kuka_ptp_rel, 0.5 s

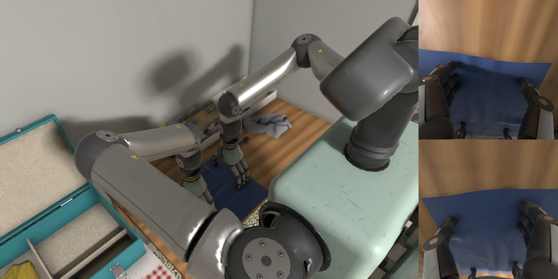R joints 94 30 -115 107 -67 -4 -16, 472 -140 17, -1 0 -100, -100 -2 1, 114, tips 0 -67 145, 23 63 147, 0 65 146, -23 64 147. L joints 98 13 -121 102 -60 2 -1, 464 44 17, 0 0 -100, 100 3 0, 108, tips 0 64 145, 23 -62 147, 0 -62 146, -23 -62 146. Torso joints 703. Base. Camera -14 406 886, 53 -49 -69, -70 -72 -3

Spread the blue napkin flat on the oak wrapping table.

R: PTP_REL {A1 0.06, A2 0.56, A3 0.00, A4 1.11, A5 -0.11, A6 -0.41, A7 0.46}
R: GRIP(118.0)
R: SET_thumb({thumb_x 0.0, thumb_y -2.8, thumb_z -1.0})
R: SET_index({index_x 0.0, index_y 3.0, index_z -0.8})
R: SET_middle({middle_x 0.0, middle_y 1.1, middle_z 0.1})
R: SET_ring({ring_x 0.0, ring_y 4.0, ring_z -0.8})
L: PTP_REL {A1 0.06, A2 0.46, A3 -0.05, A4 0.76, A5 0.00, A6 -0.34, A7 0.20}
L: GRIP(109.3)
L: SET_ring({ring_x 0.0, ring_y -1.4, ring_z 0.4})
